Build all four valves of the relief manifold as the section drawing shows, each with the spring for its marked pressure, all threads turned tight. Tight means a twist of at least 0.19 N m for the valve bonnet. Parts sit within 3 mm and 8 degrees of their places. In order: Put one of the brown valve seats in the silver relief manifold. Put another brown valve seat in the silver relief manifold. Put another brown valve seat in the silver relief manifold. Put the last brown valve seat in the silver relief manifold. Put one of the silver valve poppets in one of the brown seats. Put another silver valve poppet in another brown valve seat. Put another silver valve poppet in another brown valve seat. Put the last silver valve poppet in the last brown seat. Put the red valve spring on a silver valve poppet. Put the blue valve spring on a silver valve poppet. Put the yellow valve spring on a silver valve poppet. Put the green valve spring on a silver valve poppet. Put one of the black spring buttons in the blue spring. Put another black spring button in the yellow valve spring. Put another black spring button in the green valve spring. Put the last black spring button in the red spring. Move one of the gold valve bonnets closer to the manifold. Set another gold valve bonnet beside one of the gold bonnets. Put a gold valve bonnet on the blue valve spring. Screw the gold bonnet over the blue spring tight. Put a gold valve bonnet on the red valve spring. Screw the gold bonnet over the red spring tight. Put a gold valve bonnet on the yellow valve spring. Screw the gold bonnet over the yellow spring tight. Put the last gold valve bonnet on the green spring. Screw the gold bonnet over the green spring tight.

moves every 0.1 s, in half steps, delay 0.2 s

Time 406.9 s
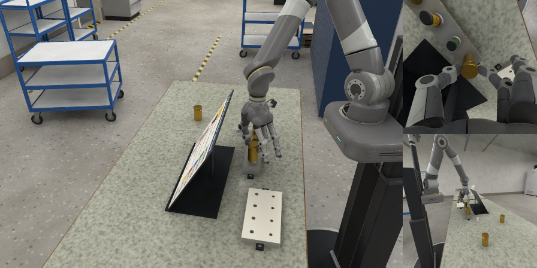C533 R544684522500600500559500420034t500470676i530596676m500527678r470595677e601543560

R500502500
hold
hold
R500502500500544500500
R500500500500590500500e497488470
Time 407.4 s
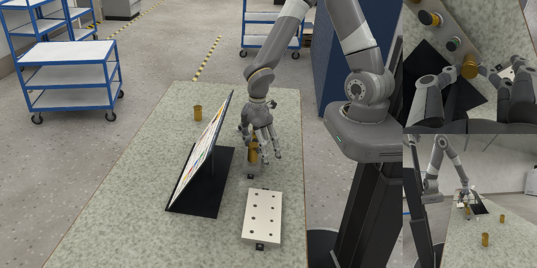C533 R543685522500600500559500419034t500470676i530596676m500526678r470595677e600544560

R498500499501604498500
R498500499500604500500
R498500499500602500500t500514496i500499500m500479492
R498498499500602500500
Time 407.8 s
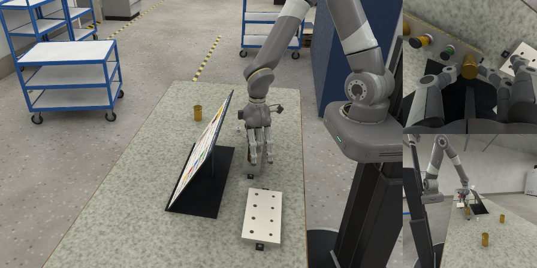C533 R543685522500600500509500400033t500470676i530596676m500527678r470595677e599541554

R498498499500602500500
R497500501500596500500e499494474
R497498501500558500500
R500498500500518500500
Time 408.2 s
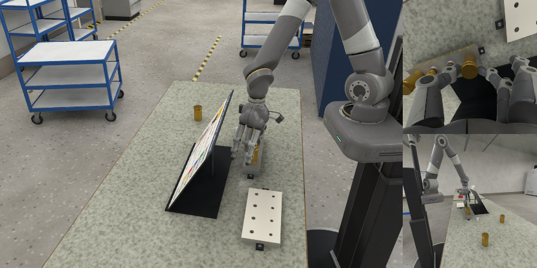C533 R543685522500600500435500424034t500470676i530595676m500526678r470595677e599538546

hold
hold
R500500500t500511497m500485495
Rt500504499m500495498
R500500500500498500500t500499500m500501500
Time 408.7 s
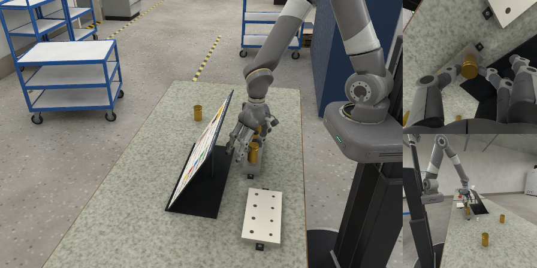C533 R543685523500600500418500443034t500470676i530595676m500526678r470595677e599538544

R500500500500490500500t500498500m500502500
R501500498500454500500t500497500m500503500
R501502498500418500500t500496500m500504500
R502502501500402500500t500496500m500503500
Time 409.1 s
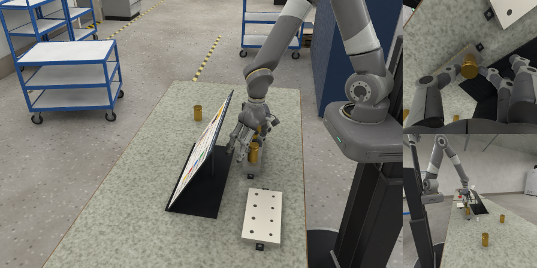C533 R543685523500600500420500440037t500468676i530595676m500528678r470595677e599538544

R502500501500400500500i500502499m500503500r500502499e503512539
R502500501500400500500t500499500i500515492r500515492
R502500501500400500500i500517491r500520488
R500500500500398500500i500517490r500520487
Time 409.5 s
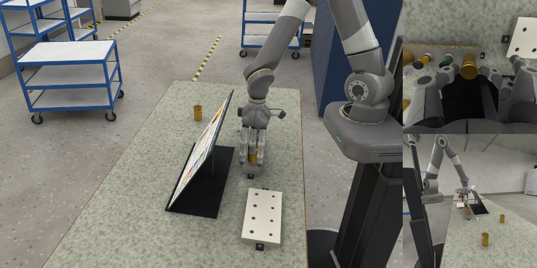C533 R543685522500600500487500401045t500464676i530596676m500532678r470595676e599540551

R500500500500406500500i500516489r500516489
R500500500500444500500i500513490r500511491
R500500500500482500500i500510492r500507494
Rr500503497
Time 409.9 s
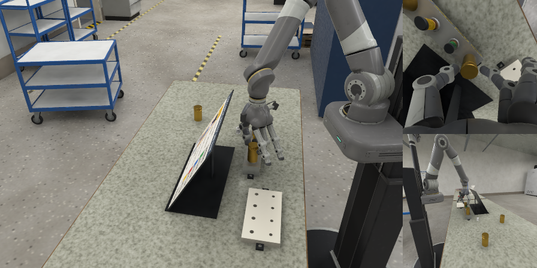C533 R544685522500600500551500414046t500464676i530614665m500533678r470617663e600543558

Ri500503497r500505496
Rt500505500m500496500
Rm500495500r500504496
Rt500505500
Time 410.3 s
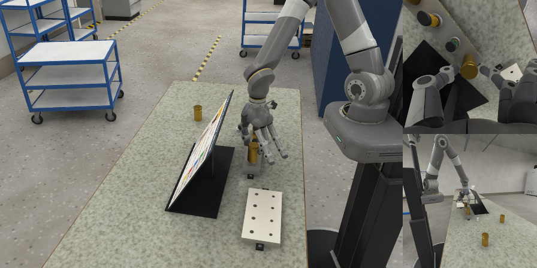C533 R544686522500600500558500419046t500464676i530623658m500533678r470622660e600544559

Rt500505500m500495500
Rt500501500m500495500
Rt500501500m500499500
Rt500506498i500502498m500492498r500498502
Rt500512497i500498501m500485495r500494505
R501500498500506500500t500515495i500494505m500480493r500493506
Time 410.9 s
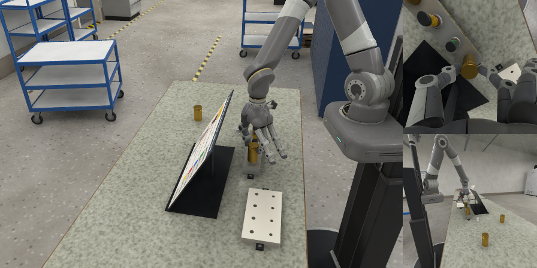C533 R544685522500600500558500418037t500468676i530621660m500528678r470624657e600544559

R501500498500544500500i500493506r500492506e501496491
R500500500500582500500t500515495i500494504m500480493r500492506
R500498500500600500500i500495504r500492506
R500498500500602500500t500514496i500495503r500492505
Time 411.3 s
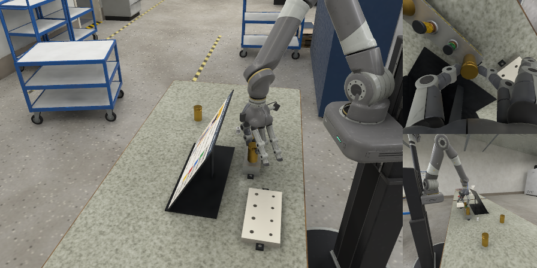C533 R544686522500600500537500407034t500470676i530614666m500526678r470617663e600543558

R500498500500602500500i500494504r500492505
R500498500500602500500i500495503r500492505
R498498499500602500500i500495503r500492505
R500498500500594500500r500492505e499490474
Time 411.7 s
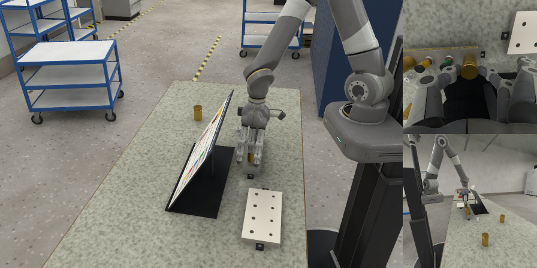C533 R543686522500600500470500405034t500470676i530608670m500527678r470608669e599540550

R500498500500558500500i500497502r500492504
hold
R500498500500502500500
Ri500500499r500497501
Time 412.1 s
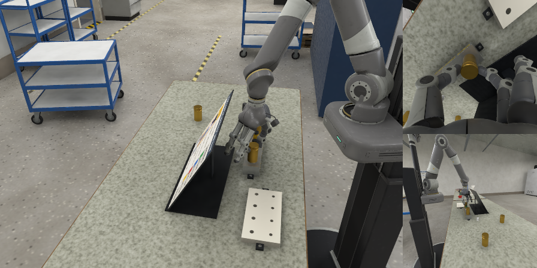C533 R543686522500600500418500443034t500470676i530603673m500526678r470599675e599538544

Rt500511497i500501499m500485495r500499500
Rt500504499i500501500m500495499
R500498500502498501500t500499500m500501500r500502499
Rt500498500m500502500
R500500500500490500500t500497500m500503500
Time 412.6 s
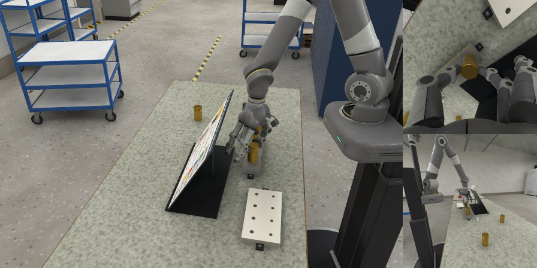C533 R543686523500600500418500443034t500469676i530603673m500527678r470595676e599538544

R500500500498454499500t500496500m500503500
R501500498500418500500m500503500
R502500501500402500500i500501499m500503500r500502499
R503500499500400500500t500499500i500506496r500513493e501516538
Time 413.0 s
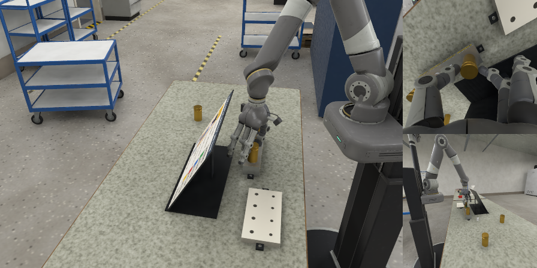C533 R543685522500600500428500430041t500466676i530603673m500530678r470596675e599538545

R502500501500400500500i500515490r500520488
R500500500500398500500i500513491m500501500r500520488
R500500500500398500500i500510492r500516489
R500500500502406501500i500509492r500510492
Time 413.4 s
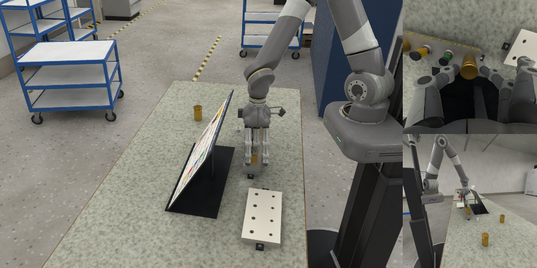C533 R544685522500600500507500400045t500464676i530611668m500533678r470610668e600541553

R502500501502444501500i500508493e500512523
R503500499500482500500i500507494r500503497
R500500500r500505496
hold
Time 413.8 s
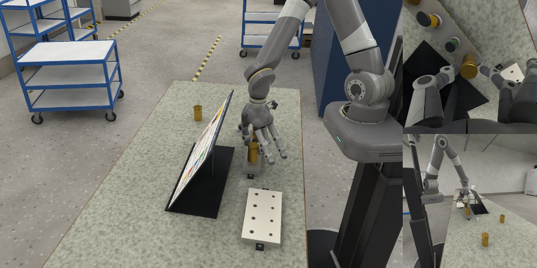C533 R544685522500600500558500419046t500464676i530622659m500533678r470621661e600544560

Rr500504497
Rr500501499
Rt500505500m500495500
hold
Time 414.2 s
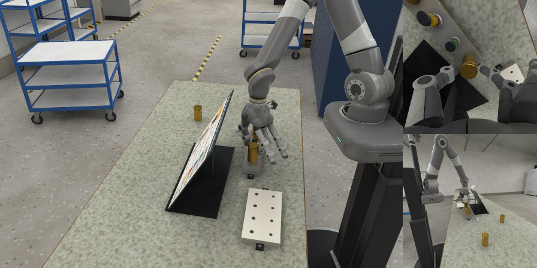C533 R544686522500600500558500419046t500464676i530624657m500533678r470626656e600544560

Rt500505500m500495500
Rt500501500m500495500
Rt500499500m500495500
Rm500499500
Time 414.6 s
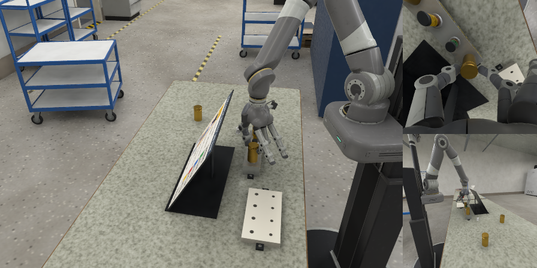C533 R544685522500600500558500419038t500467676i530624657m500528678r470623659e600544560

Rt500507499i500499501m500493498r500501499
Rt500513497i500494505m500486495r500497502
Rt500517495i500493506m500480493r500493506
Rt500515495i500492506r500491507
R500500500500524500500t500515495i500492506m500479493r500493505
R500500500500566500500i500492506r500494504
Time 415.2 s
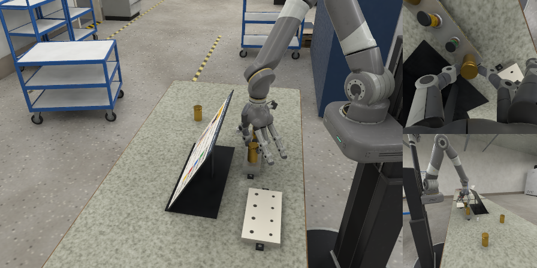C533 R544686522500600500558500419034t500469676i530619662m500526678r470616664e600544560

R498500499500594500500i500492505r500494504
R498500499500602500500t500514496i500492505r500493504
R500500500500602500500i500492505r500494504
R498500499500602500500i500492505r500495503
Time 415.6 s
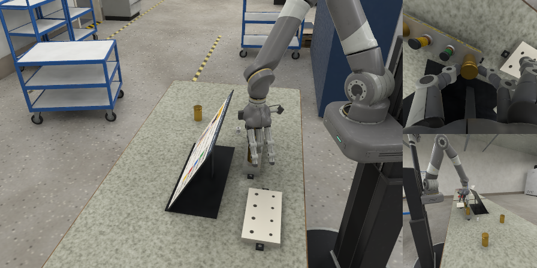C533 R543686522500600500508500400034t500469676i530609668m500526678r470609669e599542555

R500500500500602500500i500492505r500495502
R499500502500600500500i500492504r500498501
R500500500500578500500r500497501e500494481
R500498500500536500500r500496502
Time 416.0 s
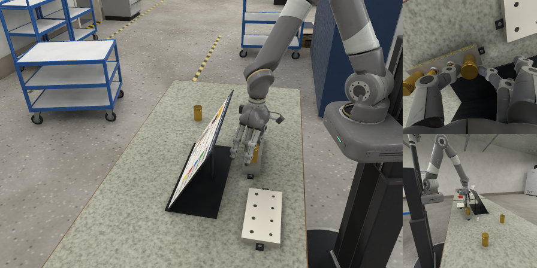C533 R543686522500600500435500424034t500469676i530600674m500526678r470601674e599539547

Ri500497501r500496502
R500500500r500496502
hold
Rt500507498i500501500m500489497r500499500
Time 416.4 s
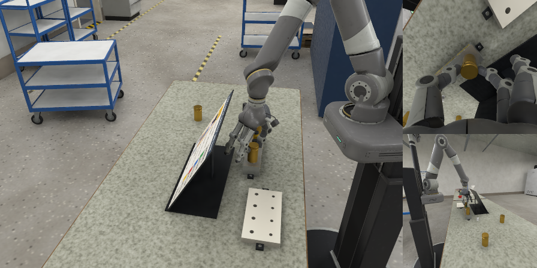C533 R543686522500600500418500443034t500469676i530595676m500526678r470598675e599538544

Rt500499500m500499500r500502499
Rt500498500m500501500r500502499
R500500500500498500500t500497500m500503500
R500500500500474500500t500497500m500504500
R500500500500434500500t500496500m500504500
R502500501500408500500
